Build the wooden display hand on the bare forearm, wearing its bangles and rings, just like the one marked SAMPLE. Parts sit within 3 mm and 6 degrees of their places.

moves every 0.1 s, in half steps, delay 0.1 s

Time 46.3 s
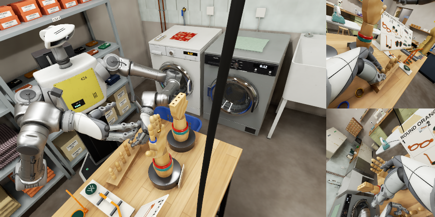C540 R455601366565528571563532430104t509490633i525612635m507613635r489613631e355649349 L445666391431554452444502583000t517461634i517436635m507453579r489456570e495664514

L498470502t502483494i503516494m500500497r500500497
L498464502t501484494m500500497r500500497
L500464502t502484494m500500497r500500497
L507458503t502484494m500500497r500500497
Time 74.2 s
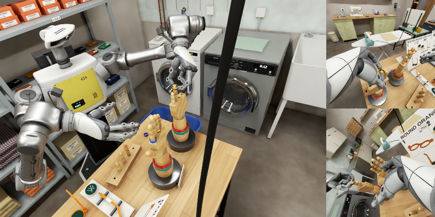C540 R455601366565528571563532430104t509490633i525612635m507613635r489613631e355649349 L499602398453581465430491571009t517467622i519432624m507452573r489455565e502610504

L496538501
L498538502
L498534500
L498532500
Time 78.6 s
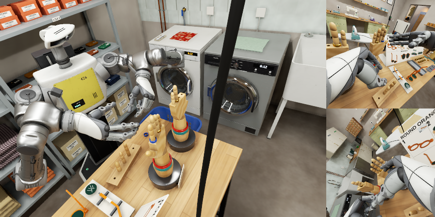C540 R455601366565528571563532430104t509490633i525612635m507613635r489613631e355649349 L454625392444564447431498572017t515474634i516427635m507454580r489457571e503627507

L460598480487500506500t500499500i500501500m500499500r500499500
L464592479489498506500t500498500i500502500
L470578480493498505500t500502501i499497501r500500502
L479556485496500503500
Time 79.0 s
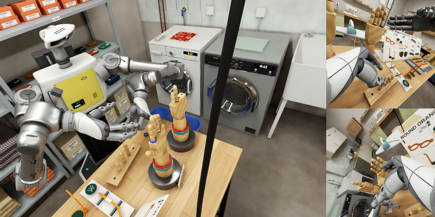C540 R455601366565528571563532430104t509490633i525612635m507613635r489613631e355649349 L447645387441556442430501572013t515470634i517430635m507453579r489456571e501643506

L486530490498500500500
hold
L496500501
hold
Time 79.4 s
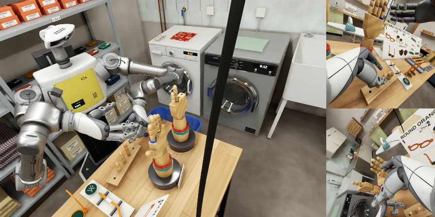C540 R455601366565528571563532430104t509490633i525612635m507613635r489613631e355649349 L444651385441555441430502572015t515471634i516428636m507453580r489457572e500650505

hold
L493510493
L488524488
L485528484
L484526486t501497500i500503500
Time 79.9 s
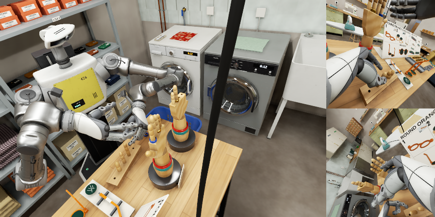C540 R455601366565528571563532430104t509490633i525612635m507613635r489613631e355649349 L443654384441555441430502572015t515471634i516428636m507453580r489457572e499652503

L487520492t501494500i500506500
L491512495t501494500i500507500
L496504499t501495500i501507500
Lt501495500i501506500
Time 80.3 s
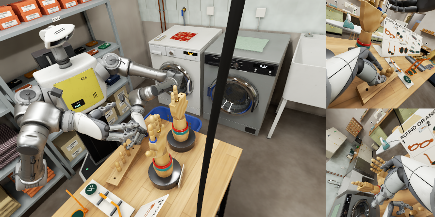C540 R455601366565528571563532430104t509490633i525612635m507613635r489613631e355649349 L441658382441555441430502572006t516466635i517434636m507453580r489457572e497656501

Lt501495500
Lt501494498i501507497r500500499
Lt501488496i502514495m500500497r500500497
Lt501485494i502517493
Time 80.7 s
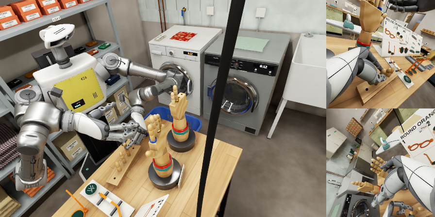C540 R455601366565528571563532430104t509490633i525612635m507613635r489613631e355649349 L441658382441555441430502572003t516464635i517436636m507453580r489457571e497656501

L498496500t502483494i503517494m500500496r500500497
L498484500t502482494i503518493m500500497r500500497
L498470500t501483494m500500497r500500497
L496464503t502483494m500500497r500500497
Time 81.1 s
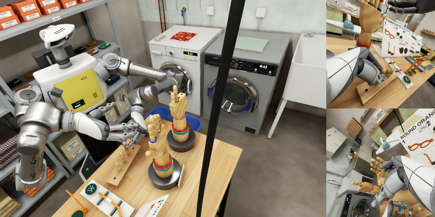C540 R455601366565528571563532430104t509490633i525612635m507613635r489613631e355649349 L441656382441555441430502572002t516463634i517437636m507452575r489457567e498655500

L498466502t501483494m500500497r500499497
L509464505t501483494m500500497r500499497
L524456510t501483495m500500497r500499497
L536440521t501483495m500500497
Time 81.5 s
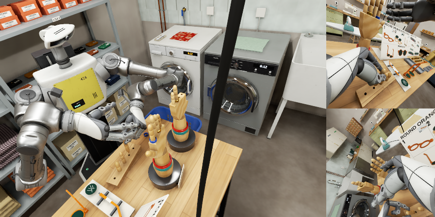C540 R455601365565528571563532430104t509490633i525612635m507613635r489613631e355649349 L443649382441555441430502572002t516463634i517437636m507452572r489456563e499650499

L545426529t501483494m500500497r500499498
L550414534t501483494m500499497
L551410538t501483494r500499499
L551410540t501483494r500499499
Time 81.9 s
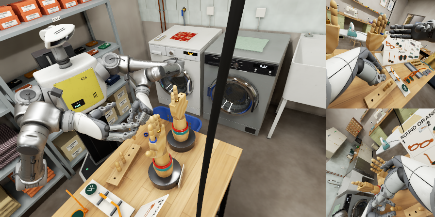C540 R455601366565528571563532430104t509490633i525612635m507613635r489613631e355649349 L453633388441555441430502571003t516463634i517437636m507451568r489455561e502640507

L551412542502502500500t501483494
L554412544t501483494
L556412544t501483494
L562418543t501483494
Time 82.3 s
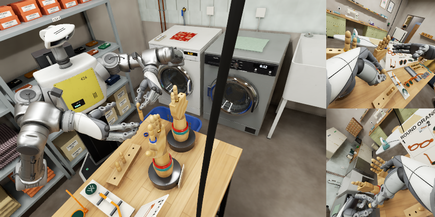C540 R455601366565528571563532430104t509490633i525612635m507613635r489613631e355649349 L464615397441556442431501572003t516463634i517437636m507451568r489454560e503629516

L565420540500500498500t501483494
L575426534t501483494
L583434525502500500500t501483494
L589452512t501483494
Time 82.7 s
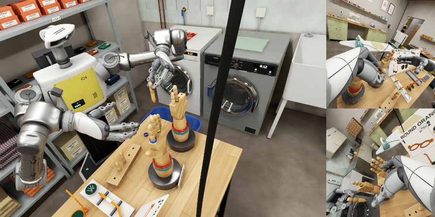C540 R455601366565528571563532430104t509490633i525612635m507613635r489613631e355649349 L480599405441556442431502572003t516463634i517437636m507451568r489454560e503623523

L589466500t501483494
L577484489t501483494
L561498486t501483494
L539506488500498498500t501483494
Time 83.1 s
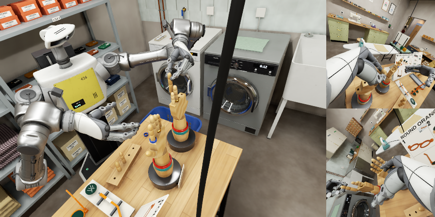C540 R455601366565528571563532430104t509490633i525612635m507613635r489613631e355649349 L498593405440556443431501572003t516463634i517437636m507451568r489454560e503621519

L521508491t501483494
L508506497t501483494
Lt501483494
Lt501483494
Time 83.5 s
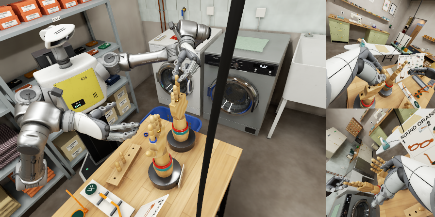C540 R455601366565528571563532430104t509490633i525612635m507613635r489613631e355649349 L503595403441557442431501572003t516463634i517437636m507451568r489454560e503622517

Lt501483494
Lt501483494
Lt501483494
L496496499t501483494
Lt501483494
Lt501483494
Lt501483494
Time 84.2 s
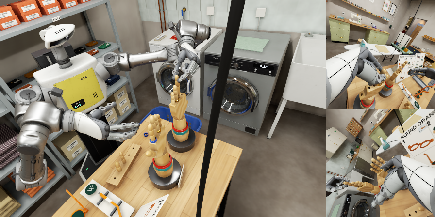C540 R455601366565528571563532430104t509490633i525612635m507613635r489613631e355649349 L503595403441557442430501572003t516463634i517437636m507451568r489454560e503622517

Lt501483494
Lt501483494
L496500501498500500500t501483494
L498504502494500501500t501483494
L498508502494500501500t501483494
L498510502t501483494
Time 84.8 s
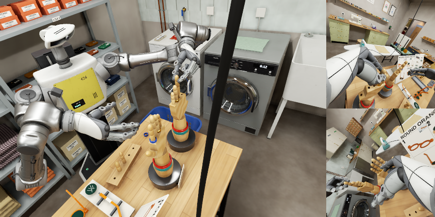C540 R455601366565528571563532430104t509490633i525612635m507613635r489613631e355649349 L503595403441555441430503572003t516463634i517437636m507451568r489454560e503623518

L496508501t501483494
L496508501t501483494
L496508501t501483494
L498508500t501483494
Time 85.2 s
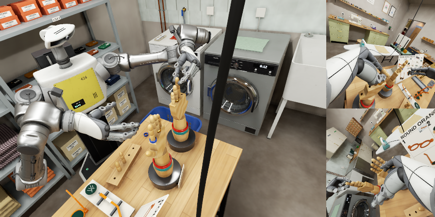C540 R455601366565528571563532430104t509490633i525612635m507613635r489613631e355649349 L503598403441555441430503572003t516463634i517437636m507451568r489454560e503625519

L498508500t501483494
L496508501t501483494
L496506501t501483494
Lt501483494
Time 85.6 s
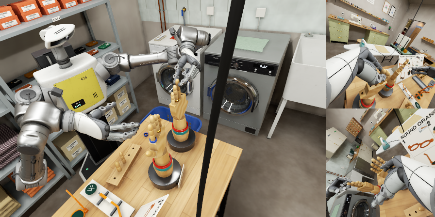C540 R455601366565528571563532430104t509490633i525612635m507613635r489613631e355649349 L503600403441554440430503572003t516463634i517437636m507451568r489454560e503627519

Lt501483495
Lt501483495
Lt501483494
L496498501t501483494
Lt501483494
Lt501483494
Lt501483494
Lt501483494
Lt501483494
L498498498t500492497i501509497
Lt500500501i500501500
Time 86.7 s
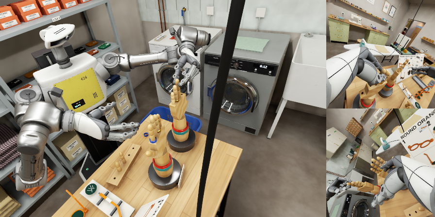C540 R455601366565528571563532430104t509490633i525612635m507613635r489613631e355649349 L503599403441555440430503572003t516463634i517437636m507451568r489454560e503627520

L496496499t500501500i500499500
hold
Lt500500499i500499499
Li500499500
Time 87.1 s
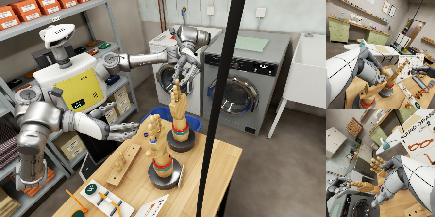C540 R455601366565528571563532430104t509490633i525612635m507613635r489613631e355649349 L503599403441555441430503572006t516465634i517436636m507451568r489454560e503626519

Lt499504500i499495500m500500501r500500501
Lt499506500i499493500m500500502r500502505
Lt499504500i499495500m500502507r500503507
Lt500501500i500498500m500502509r500503507
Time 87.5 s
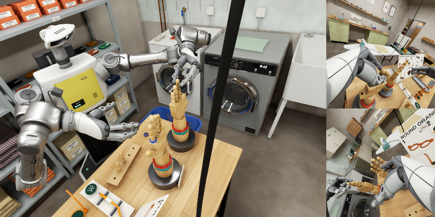C540 R455601366565528571563532430104t509490633i525612635m507613635r489613631e355649349 L503599403441555441430503572011t515469634i516431636m507451568r489454561e503626519

L498488500m500500505r500501506
L498468500m499499504r500500504
L494460501t500502500i500499500m499500502
L488466502m500501504r500500501
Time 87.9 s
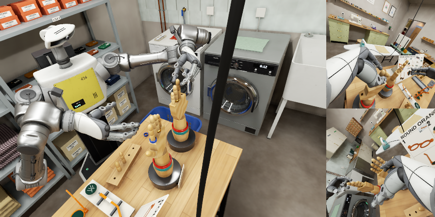C540 R455601366565528571563532430104t509490633i525612635m507613635r489613631e355649349 L503597403441555441430503572013t515470634i516429636m507452576r489457570e503625518

L475478506m500500502r500500501
L453484512m500500502
L429488514
L407496513
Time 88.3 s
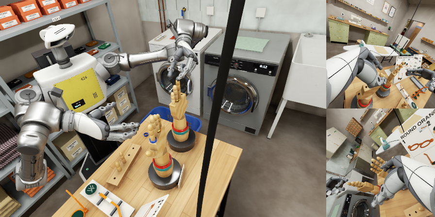C540 R455601366565528571563532430104t509490633i525612635m507613635r489613631e355649349 L499592404441555440430503572015t515472634i516427636m507453579r489457571e503622519

L397512505
L402534494
L412554482502500502500
L424570472
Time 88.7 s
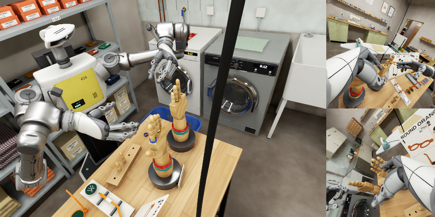C540 R455601366565528571564532430104t509490633i525612635m507613635r489613631e355649349 L479595405442555440430503571015t515472634i516427636m507453580r489457571e503620522

L433580462
L439584459
L445586458
L449586458
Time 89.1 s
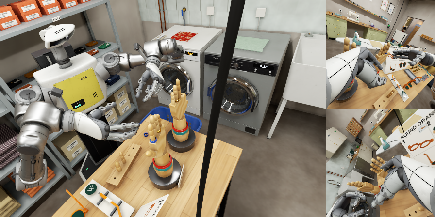C540 R455601366565528571563532430104t509490633i525612635m507613635r489613631e355649349 L465611398441555440430502571015t515472634i516427636m507453580r489457571e503625518

L449586458
L448586456500500502500
L450588455
L450586455
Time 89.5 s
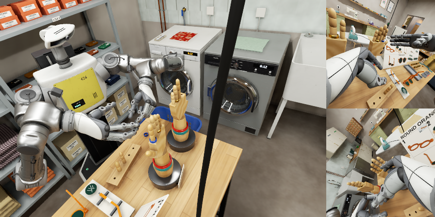C540 R455601366565528571563532430104t509490633i525612635m507613635r489613631e355649349 L454630388441554441430502572015t515472634i516427636m507453580r489457571e503635509

L451582459
L451578463
L460564468
L472546476
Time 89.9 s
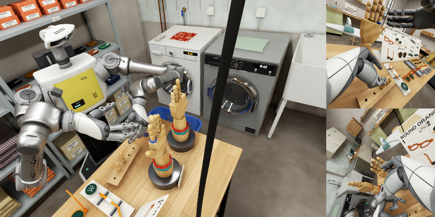C540 R455601366565528571563532430104t509490633i525612635m507613635r489613631e355649349 L444648379440554441430501572015t515472634i516427636m507453580r489457571e500646499

L484528488
L491510497
hold
hold
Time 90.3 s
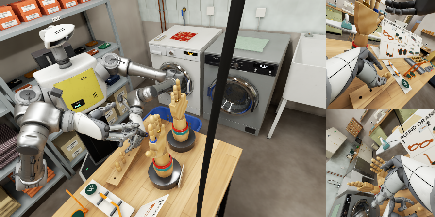C540 R455601366565528571563532430104t509490633i525612635m507613635r489613631e355649349 L441655376440554441430501572015t515472634i516427636m507453580r489457571e498652495

hold
hold
hold
L500498502
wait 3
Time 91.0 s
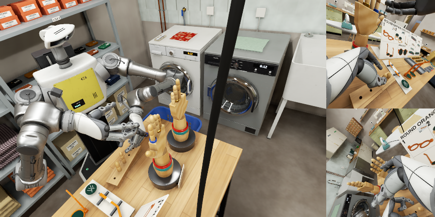C540 R455601366565528571563532430104t509490633i525612635m507613635r489613631e355649349 L441655376441554441430501571015t515472634i516427636m507453580r489457571e498652495

L493510495
L488522490
L484528486500502498500
L484528488t500499500i500503500
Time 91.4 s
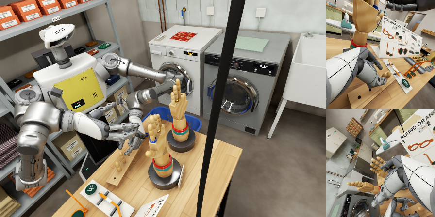C540 R455601366565528571563532430104t509490633i525612635m507613635r489613631e355649349 L440658374441554441430501572015t515472634i516427636m507453580r489457571e497653494

L487520492t501495500i500506500
L491512495i500506500
Li500506499
Lt501497500i501506499
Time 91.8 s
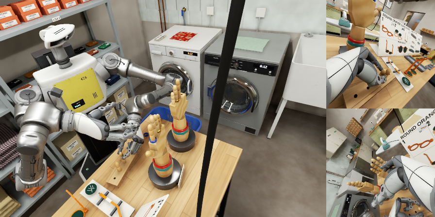C540 R455601366565528571563532430104t509490633i525612635m507613635r489613631e355649349 L437662372440555441431502572008t516467634i517433636m507453580r489457571e495656491

Lt501497500i501505500
Lt500496500
Lt500497499i500503499
Lt501491497i501509496m500500497r500499497
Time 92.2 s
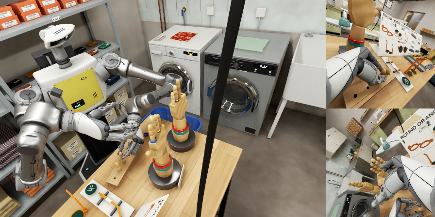C540 R455601366565528571563532430104t509490633i525612635m507613635r489613631e355649349 L437662372440555441431502572005t516466634i517436636m507453580r489457571e495657491

L498496500t501485495i502515494r500500497
L498484500t501484495m500500496r500500497
L498470500t501484495i502515494m500500497r500500497
L498464502t501484495m500500497r500500497
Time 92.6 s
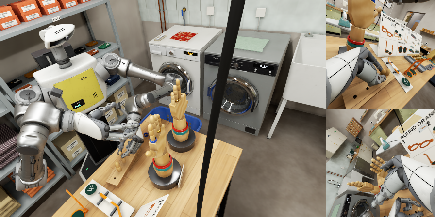C540 R455601365565528571563532430104t509490633i525612635m507613635r489613631e355649349 L437660372441555441431502572003t516464634i517438635m507453577r489456568e495656491

L501464504t501484495i503515494m500500497r500500497
L512464510t501484495m500500497r500499497
L525464518t501484495m500500497r500499497
L542454532t501484495m500500497r500499497
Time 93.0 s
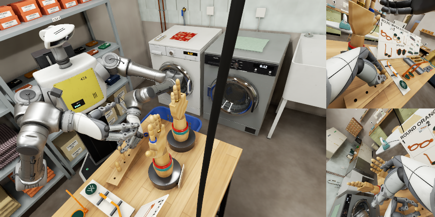C540 R455601365565528571563532430104t509490633i525612635m507613635r489613631e355649349 L439653373441555441431502572003t516464634i518438635m507453573r489456564e497651491

L554442544t501484495m500500497r500499497
L562434555t501484495m500500497
L565432560t501484495m500499497r500499499
L567432562t501484495r500499499
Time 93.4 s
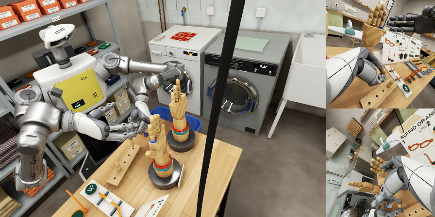C540 R455601366565528571564532430104t509490633i525612635m507613635r489613631e355649349 L451641383441555441430502572003t516464634i518438635m507452569r489455561e501642502

L567432564t502484495e507468580
L568434566t502484495
L567436564t502484495
L569436564t502484495
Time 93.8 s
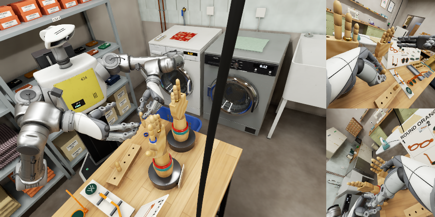C540 R455601366565528571563532430104t509490633i525612635m507613635r489613631e355649349 L466627396441555441430502572003t516464634i518438635m507451568r489454560e503633519

L569436564t502484495
L573436561t502484495
L576436555t502484495
L578438546t502484495
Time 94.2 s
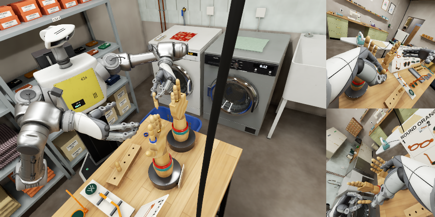C540 R455601366565528571563532430104t509490633i525612635m507613635r489613631e355649349 L481614409441555441430502572003t516464634i518438635m507451568r489454560e501628533

L581438537
L578444518
L570452497
L555468475
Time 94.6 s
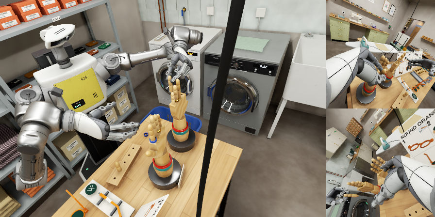C540 R455601366565528571563532429104t509490633i525612635m507613635r489613631e355649349 L498601415440555441431502572003t516464634i518438635m507451568r489454560e501625535

L541480463
L525492466500498500500
L512498476
L502500489
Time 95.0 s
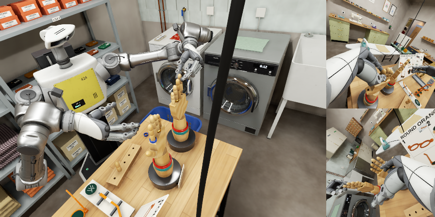C540 R455601365565528571563532430104t509490633i525612635m507613635r489613631e355649349 L506598409440555441431501572003t516464634i518438635m507451568r489454560e503624525

hold
hold
hold
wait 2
L496498499
